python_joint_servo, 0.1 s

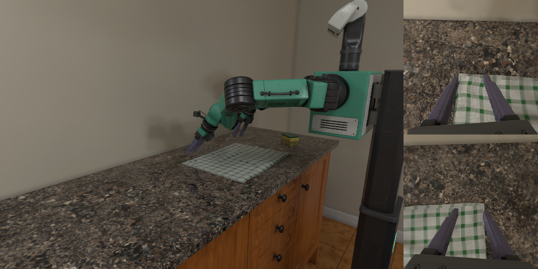R joints 92 39 -109 94 67 -60 -109, 603 -156 63, 41 0 -91, -11 -99 -5, 50. L joints 94 52 -120 106 45 -54 -95, 595 226 60, 57 10 -81, 17 -99 0, 50. Torso joints 831. Camera -171 1014 405, 65 -72 -24, -75 -67 0
right.servo_j([1.606, 0.689, -1.905, 1.649, 1.176, -1.041, -1.903])
right.gripper.move(0.050)
left.servo_j([1.643, 0.910, -2.088, 1.843, 0.781, -0.942, -1.654])
left.gripper.move(0.050)
torso.move(0.831)

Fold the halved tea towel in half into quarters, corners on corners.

right.servo_j([1.602, 0.720, -1.857, 1.761, 1.183, -1.170, -1.515])
left.servo_j([1.648, 0.871, -2.077, 1.826, 0.821, -0.949, -1.681])
